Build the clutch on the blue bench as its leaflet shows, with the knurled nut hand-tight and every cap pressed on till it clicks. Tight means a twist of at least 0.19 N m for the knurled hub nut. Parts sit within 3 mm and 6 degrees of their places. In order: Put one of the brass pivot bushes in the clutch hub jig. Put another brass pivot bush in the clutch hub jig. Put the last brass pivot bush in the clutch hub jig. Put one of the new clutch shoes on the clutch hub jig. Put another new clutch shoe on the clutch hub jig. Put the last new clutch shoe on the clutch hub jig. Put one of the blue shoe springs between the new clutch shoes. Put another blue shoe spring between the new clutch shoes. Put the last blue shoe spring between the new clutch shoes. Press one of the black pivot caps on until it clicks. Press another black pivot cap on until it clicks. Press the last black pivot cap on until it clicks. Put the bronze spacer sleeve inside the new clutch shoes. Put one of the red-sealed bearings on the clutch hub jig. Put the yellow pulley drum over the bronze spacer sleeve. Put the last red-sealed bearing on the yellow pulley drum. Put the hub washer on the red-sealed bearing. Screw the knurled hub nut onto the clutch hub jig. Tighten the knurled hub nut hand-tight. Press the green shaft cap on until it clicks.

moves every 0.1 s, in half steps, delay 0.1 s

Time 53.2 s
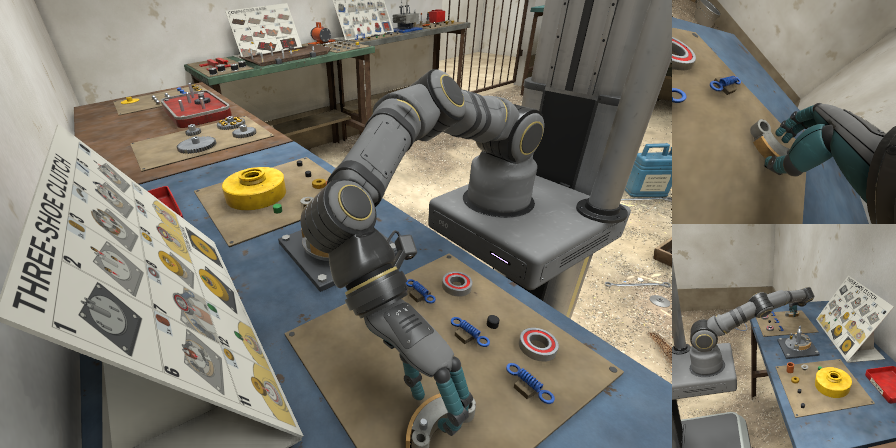C532 R518594309510598484553481417031t512517605i520561605m506561606e534546405

R499502501
hold
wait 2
R500500500t501500500e511492491
Re518486487
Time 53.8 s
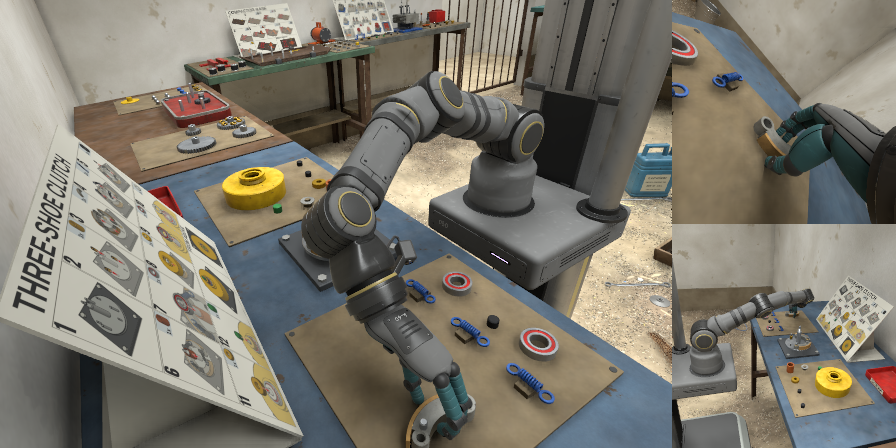C532 R518595309510598484553481417030t512518604i520561605m506561606e534546405

Re524484481
Re525484480
Re525486480
Rt500504500i500496500m500495499e522490482
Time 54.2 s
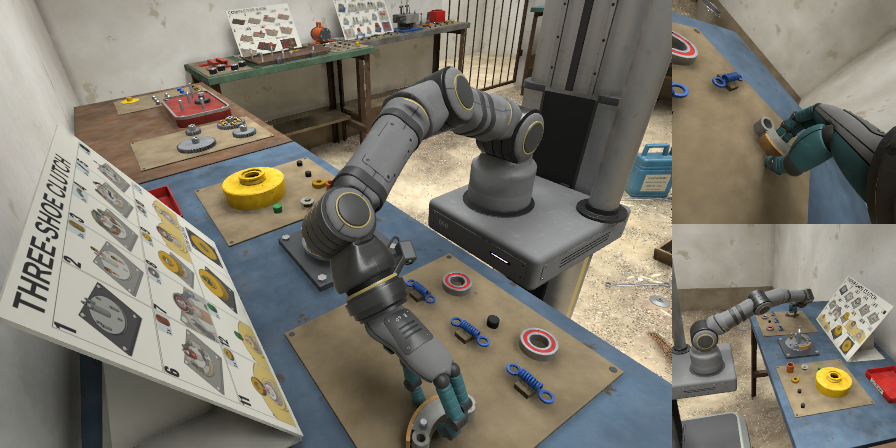C532 R518595309510598484553481417030t513518604i520561605m506561606e539543402

Rt500505500m500494500
Ri500495500
R499500501t500504500i500495500m499500500
Rt500504500i500495500
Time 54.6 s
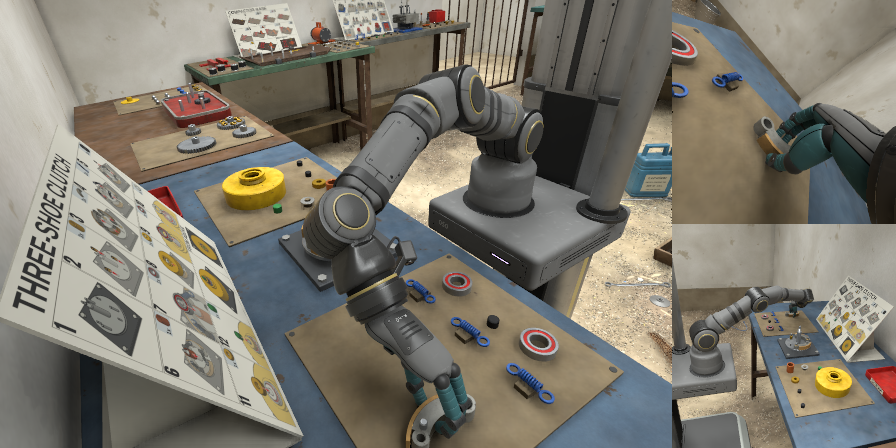C532 R518595309510598484553481417022t513522604i520557605m506557606e540542400

Rt500501500i500499500m500497499
Rt500505498i499498499m500494498
Rt501510497i499495498m500492498
Rt501513496i499493498
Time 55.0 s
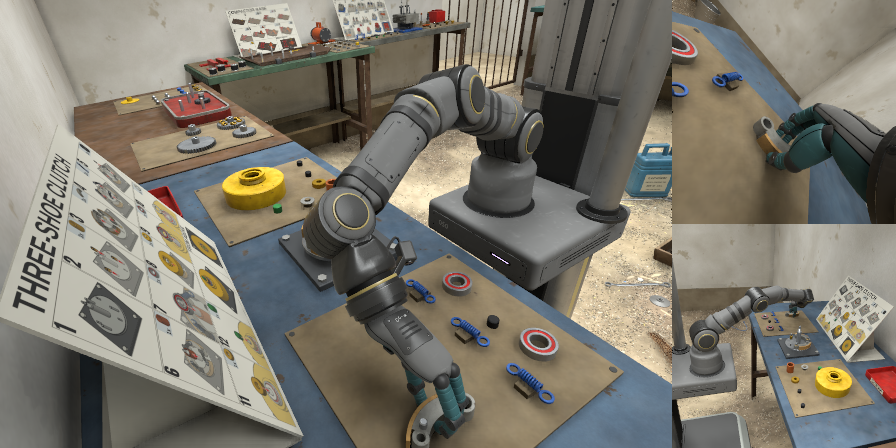C532 R518595309510598484553481417020t513523604i520556605m505556605e540542400

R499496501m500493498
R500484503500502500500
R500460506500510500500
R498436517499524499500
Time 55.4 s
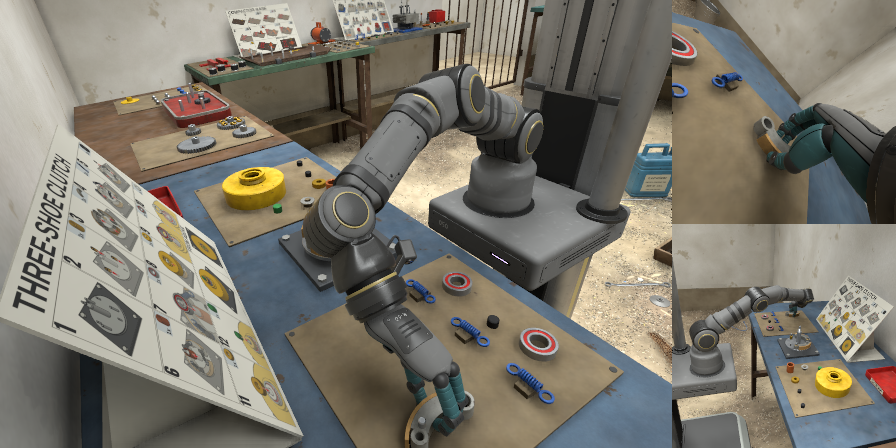C532 R518594309510598484552481417018t513524604i520555605m506555605e540542401

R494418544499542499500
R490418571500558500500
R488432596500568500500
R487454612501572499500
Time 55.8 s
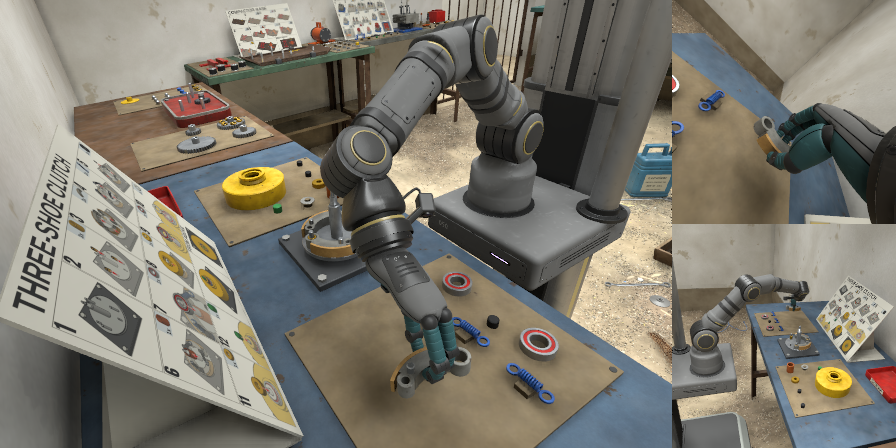C532 R516580319504598481522480405018t513524604i520555605m506555605e550522415

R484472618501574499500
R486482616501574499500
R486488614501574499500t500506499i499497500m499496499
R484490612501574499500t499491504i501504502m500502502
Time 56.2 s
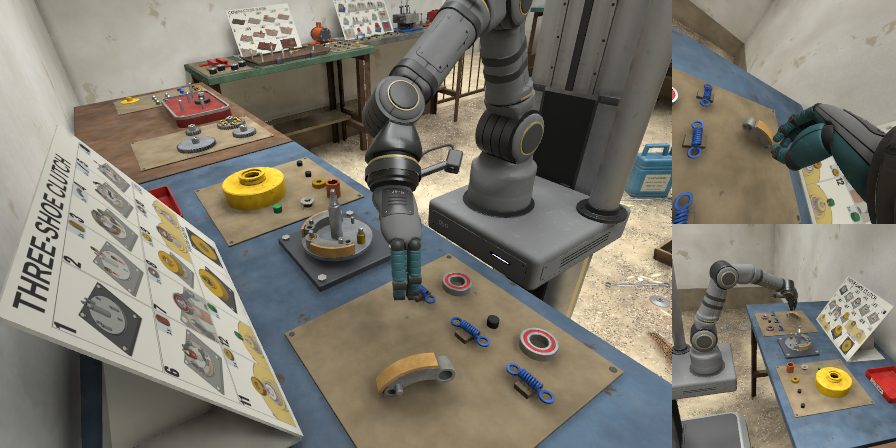C532 R514576337497598480483480403002t514535601i519549604m505549603e563512427

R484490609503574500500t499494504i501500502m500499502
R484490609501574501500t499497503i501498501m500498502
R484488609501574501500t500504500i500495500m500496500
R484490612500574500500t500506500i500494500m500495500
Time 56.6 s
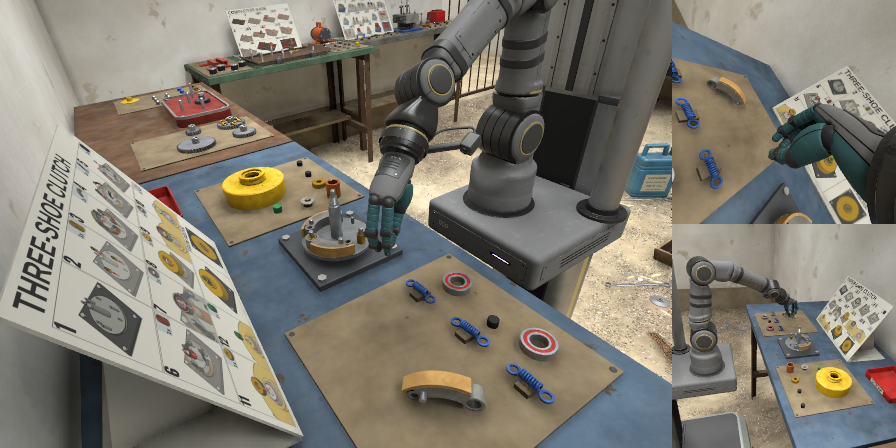C532 R511574359488598484437480425005t513530605i520548606m505547605e584507439

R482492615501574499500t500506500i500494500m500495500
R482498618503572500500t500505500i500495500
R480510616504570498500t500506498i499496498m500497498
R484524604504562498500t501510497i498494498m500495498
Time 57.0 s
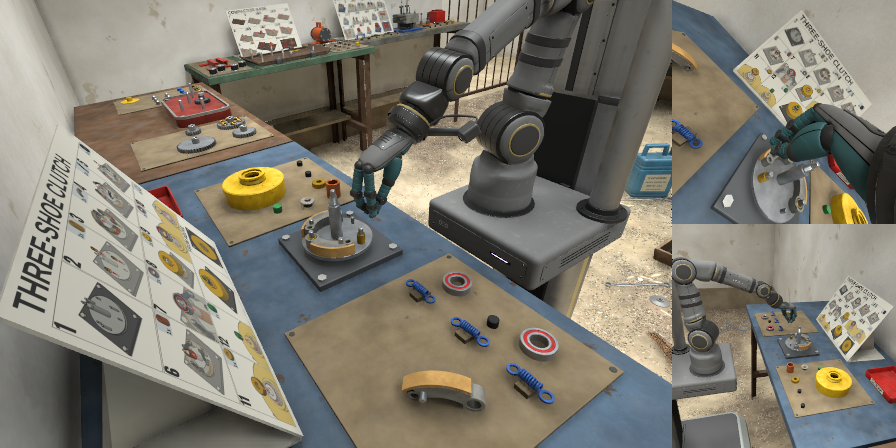C532 R507573380482598491411480459000t513535605i520543606m505543605e601510439

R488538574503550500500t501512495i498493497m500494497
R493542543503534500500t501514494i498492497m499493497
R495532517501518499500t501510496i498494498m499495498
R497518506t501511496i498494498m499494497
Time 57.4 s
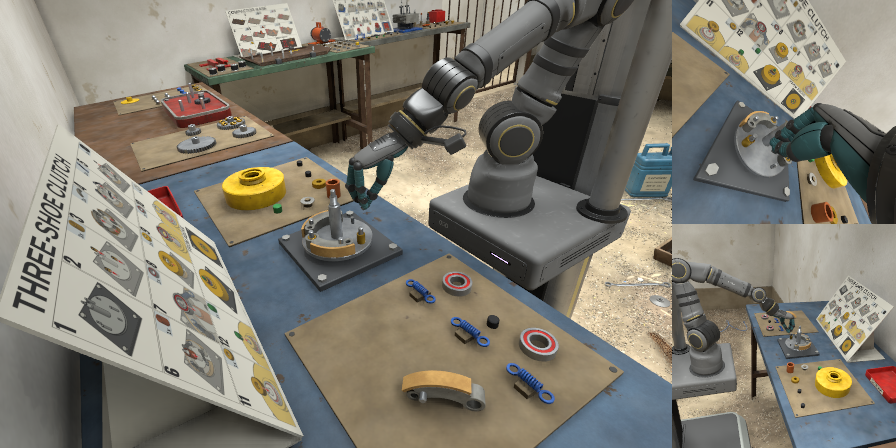C532 R506580390481598496404481481000t513538604i520542605m505541605e606513431

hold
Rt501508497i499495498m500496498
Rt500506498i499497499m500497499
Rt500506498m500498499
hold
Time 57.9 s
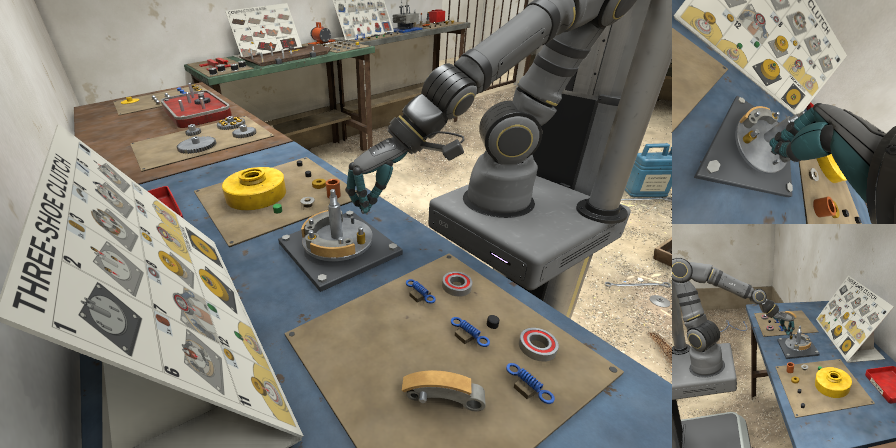C532 R506580390481598496403481482000t513536605i520541605m506541605e606513431

Rt500506498
hold
hold
R497500500
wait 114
R501478490500496500500i500498499
R504460476501490499500t500498500i501505501m500506500
R513460443501476496500t500482501i503519502m501519501
